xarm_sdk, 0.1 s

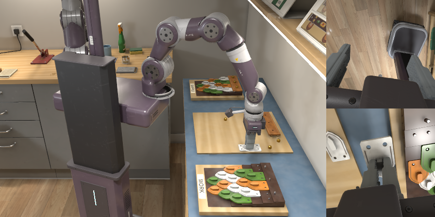R 57 -568 98, 1 1 -100, -94 -35 -2, 11. L 364 378 263, 0 0 -100, 0 -100 0, 94. Base. Camera -1066 -697 849, 81 35 -47, 39 -92 -3
right.set_servo_cartesian([57.4, -567.6, 98.1, -179.0, 0.5, -69.4])
right.set_gripper_position(99)
left.set_servo_cartesian([364.3, 377.6, 262.9, 179.9, -0.1, 0.0])
left.set_gripper_position(850)
base.move(0.0, 0.0, 0.0)

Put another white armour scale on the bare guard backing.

right.set_servo_cartesian([8.5, -579.4, 94.8, -179.6, 0.5, -69.5])
right.set_gripper_position(0)
left.set_servo_cartesian([364.4, 377.5, 263.0, 179.9, -0.1, 0.0])
base.move(0.1, 0.0, 0.0)
